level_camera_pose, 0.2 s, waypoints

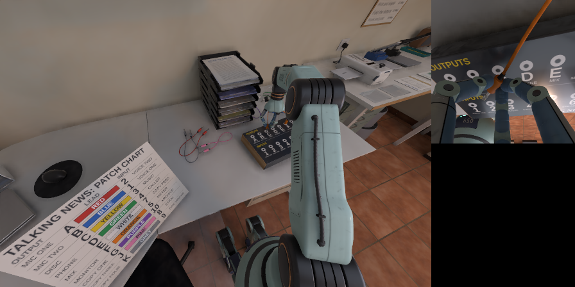R 299 557 567, 1 97 -26, 95 -9 -29, 6, tips 0 -23 146, 5 1 147, -5 1 147. Base. Camera 1393, 0 79 62, 100 0 0
R575639392501597474595491471006t500500500i500500500m500500500 B500500500

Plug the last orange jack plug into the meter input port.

R575638392501597474595491471010t500510496i484492489m517492489
